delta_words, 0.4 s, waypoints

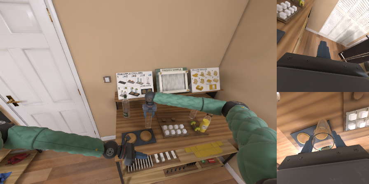R 93 609 592, 0 100 0, 100 0 7, 59. L 40 609 269, 94 35 -2, 9 -31 -95, 0. Base. Camera 801, 0 52 86, 100 0 0

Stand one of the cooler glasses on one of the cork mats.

R left 109 down 4 near 66 tipaway 0 close 15 L left 1 open 1 B500500500
